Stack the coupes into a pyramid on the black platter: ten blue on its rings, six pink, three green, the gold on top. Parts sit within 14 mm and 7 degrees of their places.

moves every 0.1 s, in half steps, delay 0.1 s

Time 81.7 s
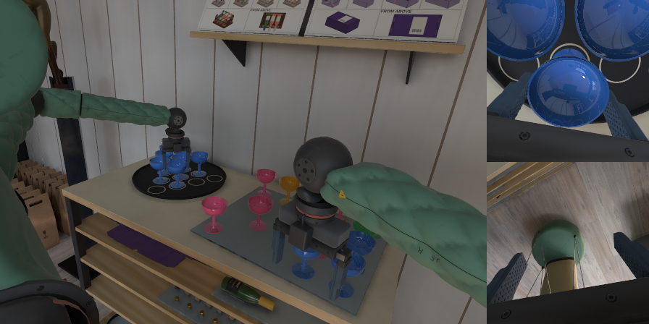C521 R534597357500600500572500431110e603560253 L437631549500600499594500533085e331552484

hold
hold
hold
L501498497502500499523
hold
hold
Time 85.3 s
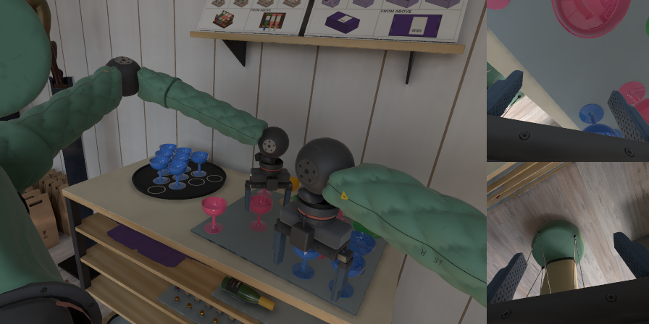C521 R535597356500600500572500431110e603560253 L530619448500600500599500511108e417529484

L569502418e603510468
L567502419499504498500e600514466
L564504426499504498500e590512464
L556502435
L538500454
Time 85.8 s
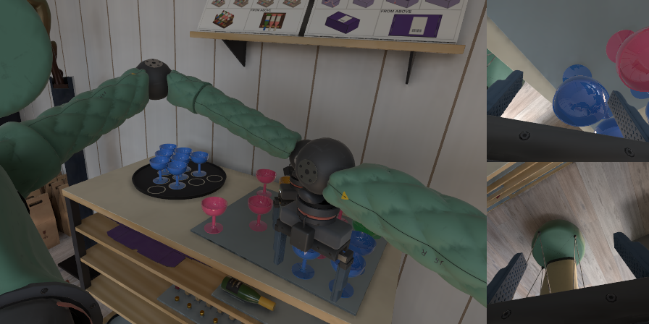C521 R535597356500600500572500431110e603560253 L549621428499600500600501507108e440529476

L520498475
L506498490499502498500
hold
hold
L497496499
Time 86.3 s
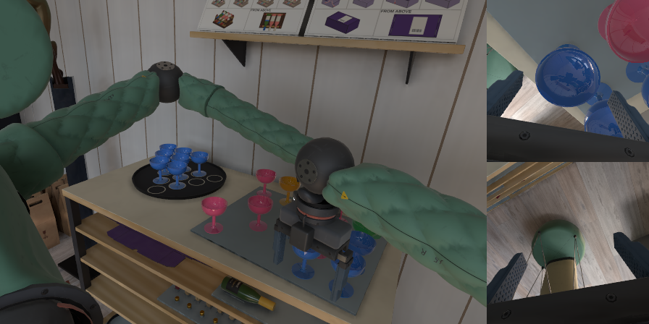C521 R535597356500600500572500431110e603560253 L554621423500600500600500506108e443530474

hold
hold
L496498500
L494498501
hold
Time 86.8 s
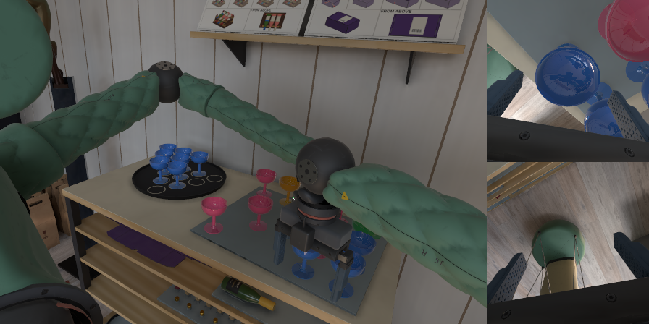C521 R535597356500600500572500430110e603560253 L554621423500600500600500506108e443530474

hold
hold
L497510499502500499496
L498524501
L497536499500500500496
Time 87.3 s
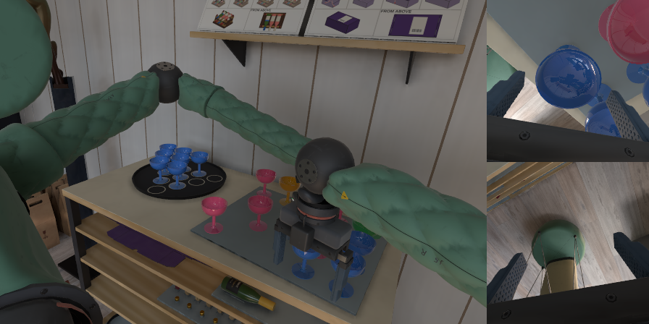C521 R535597356500600500572500431110e603560253 L553624423500600501600500506104e444531475

L497538499e520526498
L496530500500500500496
L497516499
L497506499500500500496
hold
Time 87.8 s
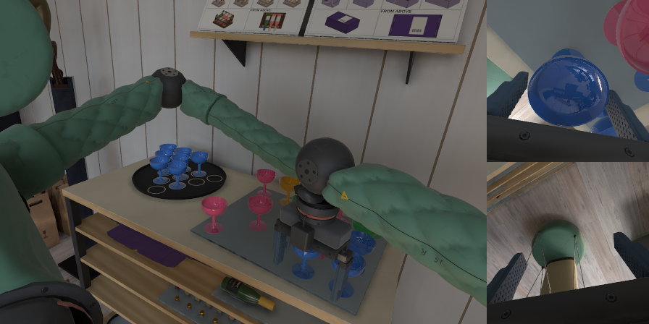C521 R535597356500600500572500431110e603560253 L553631423500600500600500506092e445534475

L497496499500500500496
hold
L496496500500500500496
hold
L497496499500500500496
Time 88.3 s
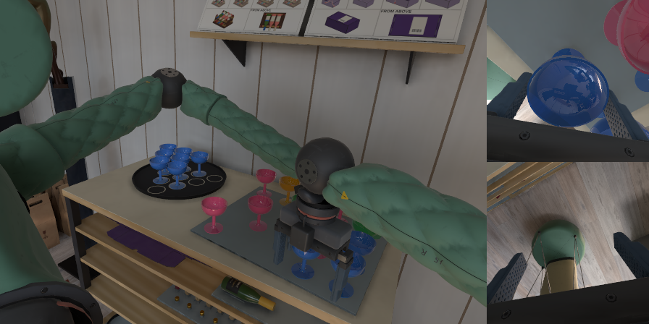C521 R535597356500600500572500431110e603560253 L553631423500600500600500506087e445534475

hold
L497492499
L498488501
L496474502
L496460500
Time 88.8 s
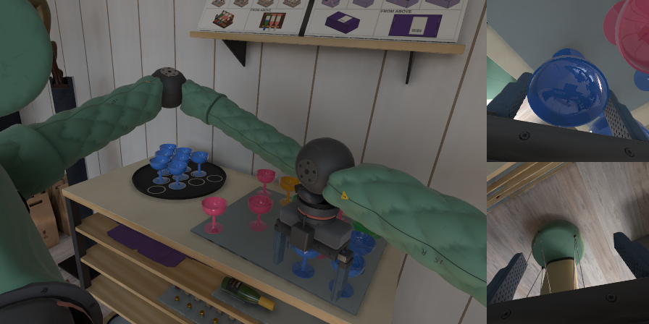C521 R535597356500600500572500431110e603560253 L553629423500600500600500506087e445533475

L494434501
L489414506e486468496
L481400515e474460498
L471394523500502500500e461460503
L456398536e445466512
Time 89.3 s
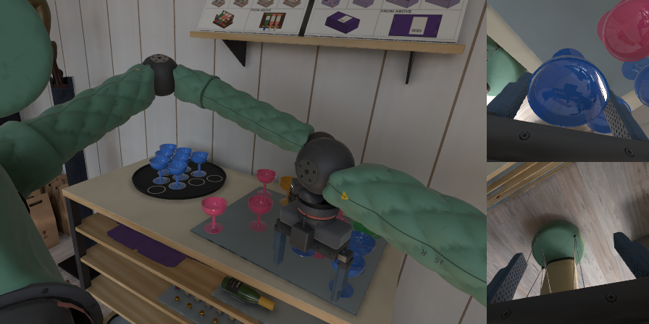C521 R535597356500600500572500431110e603560253 L550607425500600501600500505087e437522475

L440414549500502500500e434476521
L427436558500504500500e423488526
L419456565500506500500e417496528
L413476571500506500500
L411490574500506500500
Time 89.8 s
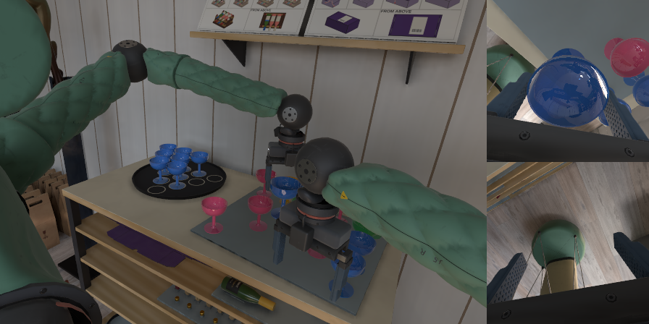C521 R535597356500600500572500431110e603560253 L532592441501600501600499502087e413517481

L410502573501506502500e411524529
L409510575501506502500e411524524
L412510572500506500500e411530521
L410512573498506501500e410534520
L410512573500508500500e412534514
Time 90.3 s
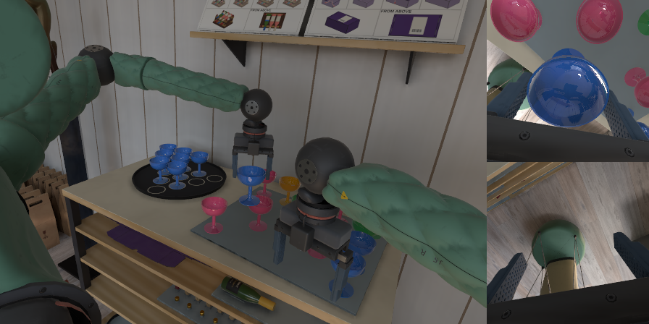C521 R535597356500600500572500431110e603560253 L506595462500600500600500495087e385524488

L410512573500508500500e412534510
L411514574501508502500e413536507
L413512573501506502500e415534503
L413512571500508500500e418536500
L412510572500508500500e418538497
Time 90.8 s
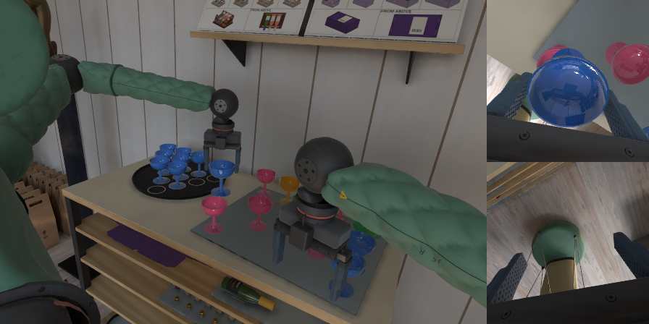C521 R535597356500600500572500431110e603560253 L483600481500600500599500488087e359532488

L410512573501508502500e421536493
L413512571501506502500e424538491
L413512571500506500500e430538489
L412512572500508500500e430536486
L413510571502508499500e438532484
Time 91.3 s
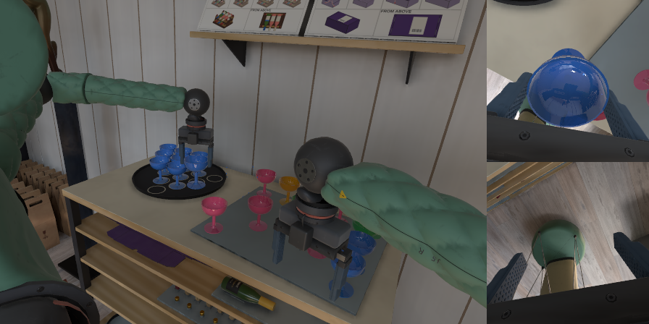C521 R534597357500600500572500431110e603560253 L461603499500600500598500482087e335542484

L415512570501506502500e443532484
L415512570501506502500e447532483
L415512570501506502500e452530483
L417514569502506499500e453526480
L415520570502506499500
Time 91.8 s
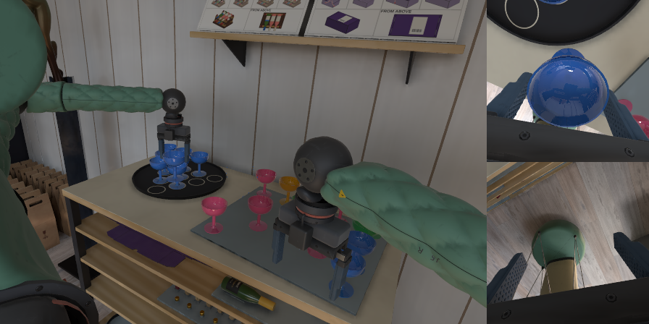C521 R534597357500600500572500431110e603560253 L438608518500600500597500476087e318551478

L418526566501506502500
L421536564501504502500
L431548557
L441558546500502500500
L463554527e497508499
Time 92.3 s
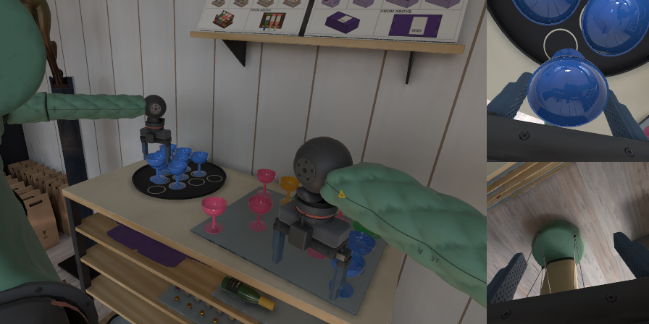C521 R534597357500600500572500431110e603561253 L419619534500600500596500472087e308560473

L483542511
L496520500
hold
hold
hold
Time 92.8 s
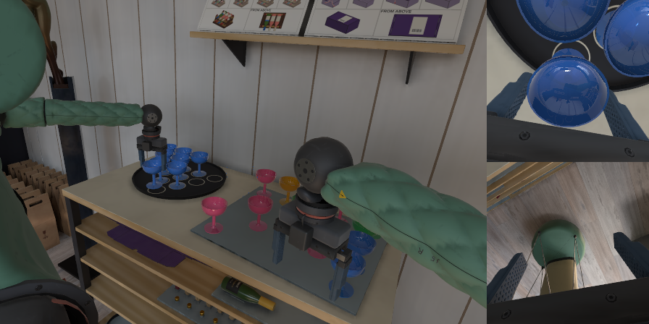C521 R534597357500600500572500431110e603560252 L416626536500600500596500472087e307561472

L501496497
hold
L503496496
L504496495
hold
hold
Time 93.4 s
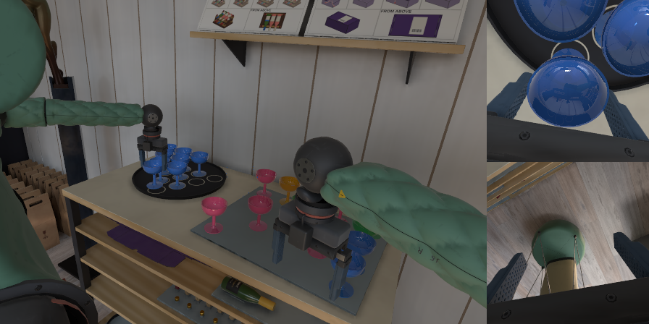C521 R534597357500600500572500431110e603560253 L417626536500600500596500472087e307560472

hold
L500506500
L501516502
L501522502500502500500
L503518501
L502512499
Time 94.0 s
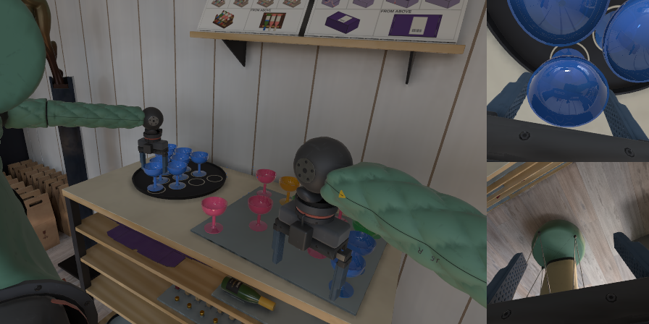C521 R534597357500600500572500431110e603560253 L417630537500600500596500471087e308561473

L501506497
L498502496
hold
hold
hold
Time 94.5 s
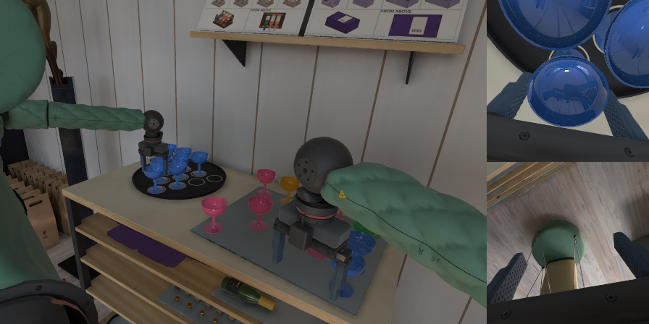C521 R534597356500600500572500431110e603560253 L417632537500600500596500471087e308561473

L499498498501500502521
hold
hold
L500498496
hold
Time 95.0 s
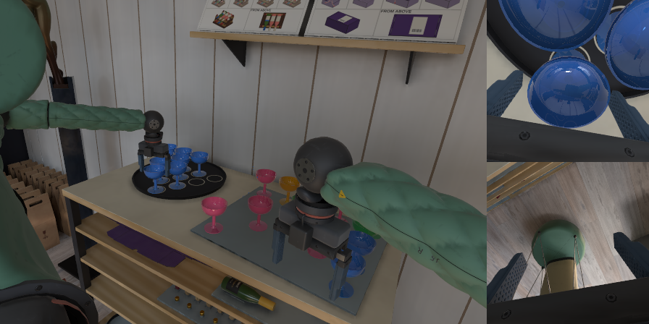C521 R534597357500600500572500431110e603560253 L417632537500600500596500471108e308561473

hold
L501482497
L499462498
L506440494
L519422485500502500500e516474507
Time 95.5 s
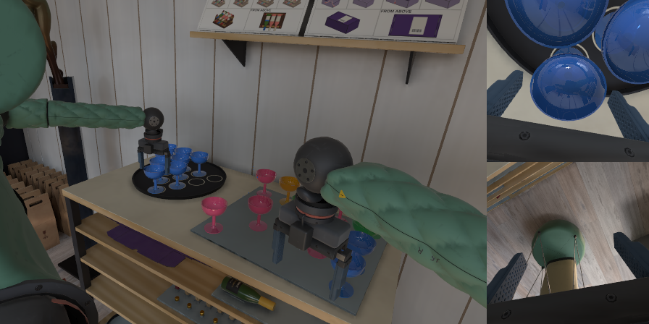C521 R534597357500600500572500430110e603560252 L418624536500600500596500471108e308561473

L543428470500504500500
L567456456500506500500
L585484444500510500500
L594496439500512500500
L594500439500512500500e574470535
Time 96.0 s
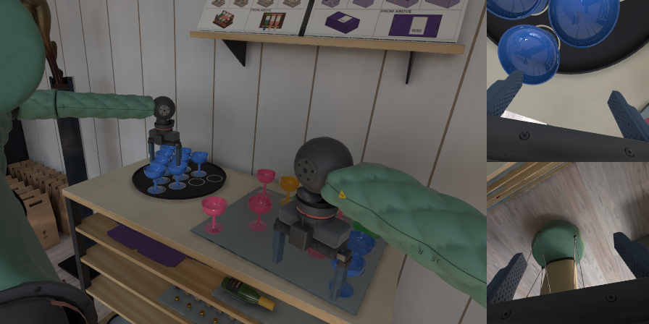C521 R535597357500600500572500430110e603560253 L438616524500600500593501464108e318554478

L592500440500512500500e577468533
L591498438499514498500e581468531
L593498437499516498500
L594496439500516500500
L596500438500514500500e598474528
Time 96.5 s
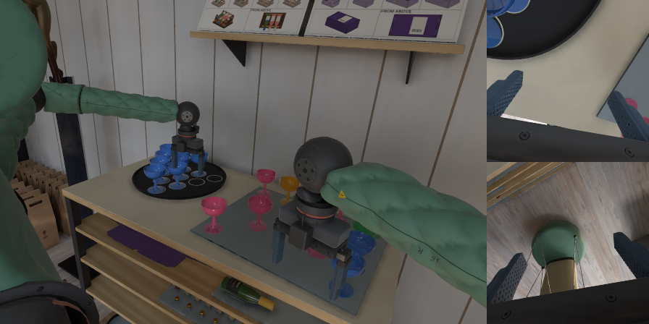C521 R534597357500600500572500430110e603560253 L463617509499600500587501452108e337547486

L594500439500514500500e596478525
L592498440501516497500e598480521
L591500438499518498500e602486519
L593500437500518500500e607484516
L592500440500516500500e610486513
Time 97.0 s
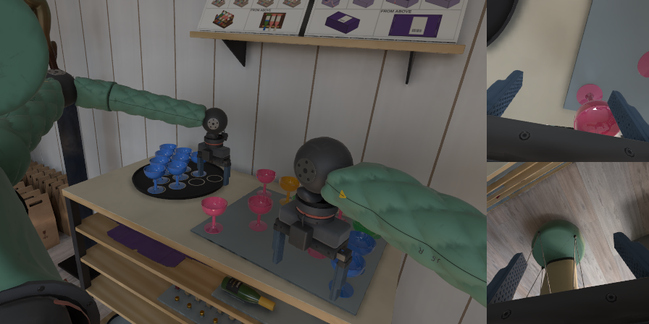C521 R534597356500600500572500431110e603560253 L486618495500600500580500440108e361541491

L596500438502516499500e612488509
L592500440501518497500e608494505
L592500440499518498500e610496501
L592498440500518500500e613496497
L592500440500516500500e615500494
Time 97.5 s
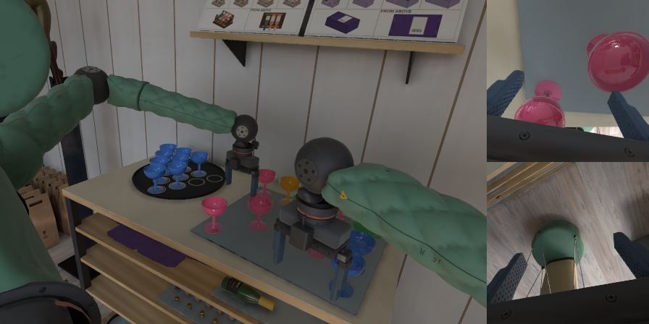C521 R535597356500600500572500430110e603560253 L511619480500600500570500428108e388537492

L591500441500516500500e611502489
L591500441499518498500e610506485
L591498441501518497500e608508481
L592500440502516499500e613510477
L592500440500516500500e613512472
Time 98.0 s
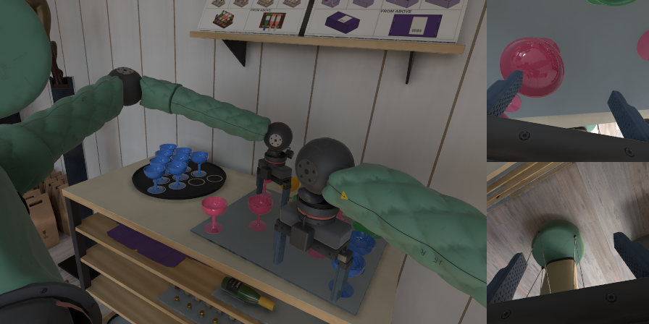C521 R535597356500600500572500430110e603560253 L537619465500600501558501418108e415537487

L589500442499516498500e609516470
L589500442499516498500e607520466
L591500441499516498500e610520460
L590500444502514499500e606520455
L590500444502514499500e607522450
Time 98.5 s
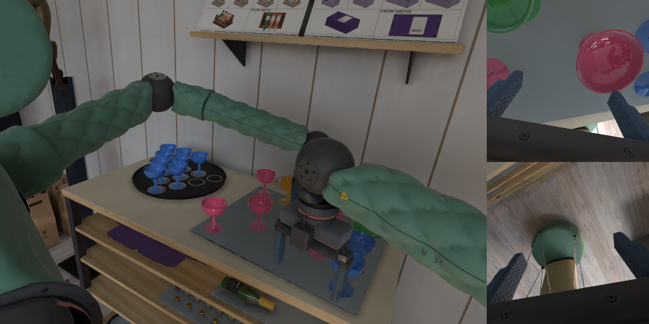C521 R535597356500600500572500430110e603560253 L564620448500600501545501410108e440539479

L592500440499512498500e607526446
L591500441499512498500e601526442
L587498443501512497500e599526439
L582500446502510499500e595530436
L569500455500508500500e582530441
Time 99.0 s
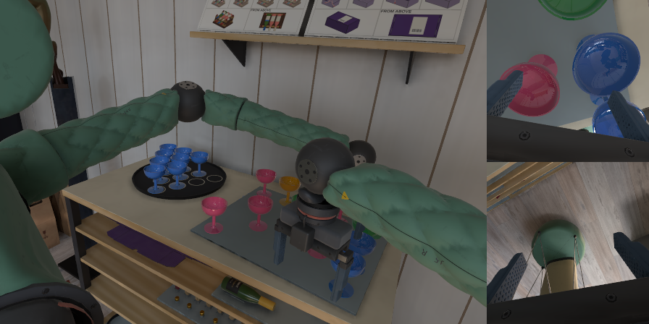C521 R535597356500600500572500431110e603560253 L588621433499600500535501406108e464542465

L550500466499506498500e563528454
L527496483e536518471
Le524516482
hold
hold
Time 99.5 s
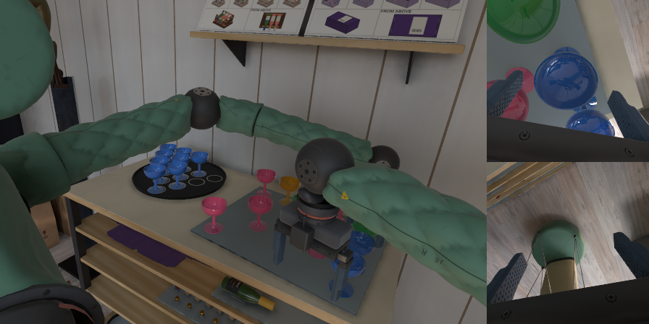C521 R535597356500600500572500431110e603560254 L594621430500600500533500406108e471544459

hold
hold
L497498499
L494498501
L492498502
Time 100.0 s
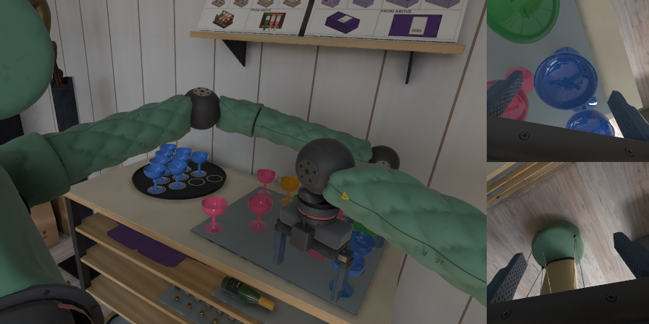C521 R535597356500600500572500430110e603560254 L594621430500600500533500406108e471544459

hold
hold
hold
L497508499500500500496
L496520500
L496530500
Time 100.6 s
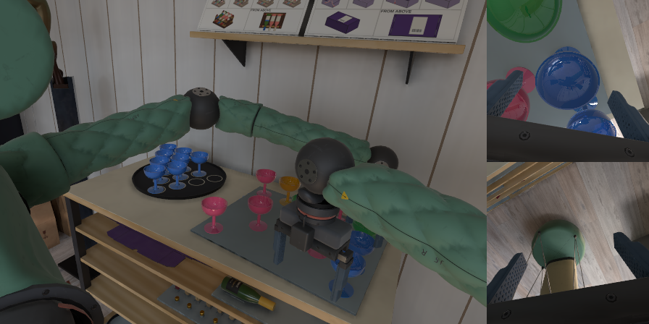C521 R535597356500600500572500431110e603560254 L593623430500600500533500406108e471545460

L496532500500500500496
L496526497
L497514499500500500496
hold
L497498499502500499496
